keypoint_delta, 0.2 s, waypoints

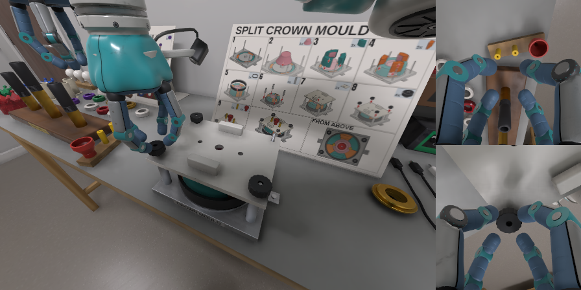R -98 129 184, 0 100 -1, -20 -1 -98, 30, tips 0 -22 123, 22 0 123, 0 21 123, -21 0 123. L -262 44 310, 1 100 0, 40 -1 -92, 35, tips 0 24 123, 24 0 123, 0 -24 123, -24 0 123. Base. Head 0 38. Camera 251, 0 62 78, 100 0 0

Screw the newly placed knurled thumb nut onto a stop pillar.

R517481517501499505499499496t500498500i502500500m500502500r498500500 L515505488514499516487499486t500500500i500500500m500499500r500500500 B500500500
